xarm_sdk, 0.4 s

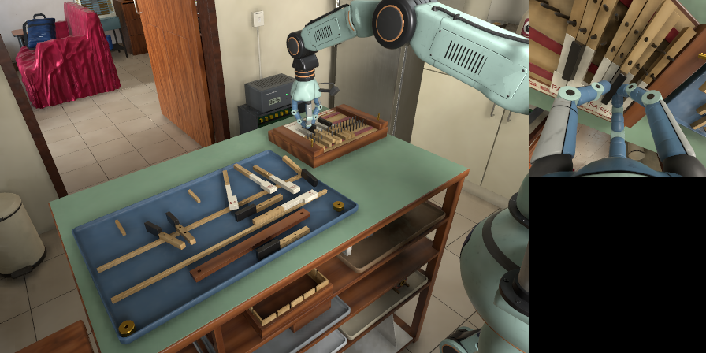R 677 -28 895, -2 -4 -100, -3 100 -4, 6, tips 0 -21 146, 6 3 146, -5 2 146. Base. Camera -158 684 1415, 70 -45 -55, -57 -82 -5
arm.set_servo_cartesian([676.6, -28.2, 895.3, -177.5, -1.0, -178.5])
arm.set_gripper_position(37)
arm.move_thumb(0.0, -20.5, 146.2)
arm.move_index(6.2, 3.1, 146.0)
arm.move_middle(-5.2, 2.5, 146.2)
base.move(0.0, 0.0, 0.0)

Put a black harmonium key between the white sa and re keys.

arm.set_servo_cartesian([676.7, -28.2, 887.8, -177.5, -0.9, -178.5])
arm.set_gripper_position(0)
arm.move_thumb(0.0, -11.8, 142.6)
arm.move_index(-4.0, -2.4, 139.5)
arm.move_middle(5.6, -3.2, 139.5)
base.move(0.0, 0.2, 0.0)
